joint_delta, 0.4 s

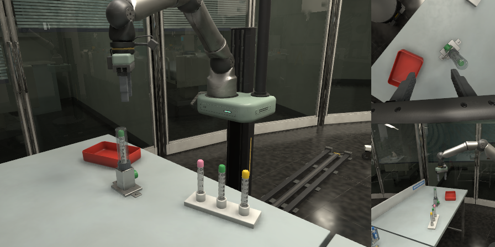R joints -12 43 2 65 -3 72 54, 666 141 270, 1 -1 -100, 65 76 -1, 66. Torso joints 584. Camera 1100 844 425, -66 -69 -29, -72 70 -3

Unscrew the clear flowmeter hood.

R455654464278526567693500
